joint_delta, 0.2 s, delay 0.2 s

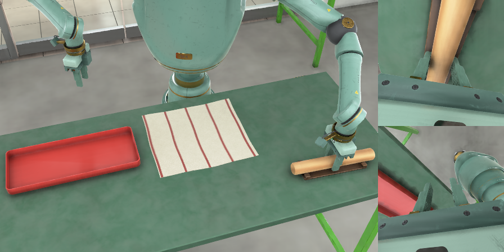R joints 97 86 -118 138 -135 86 -54, 279 -344 142, 0 0 -100, -99 10 0, 36. L joints 49 63 -64 66 101 -80 -45, 441 528 25, 0 -1 -100, -93 -37 0, 39. Torso joints 380. Base. Camera 1418 193 1104, -70 -10 -70, -14 99 0

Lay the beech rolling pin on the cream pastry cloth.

R500501500500500500499500 L529550507596527435569461 B500500500
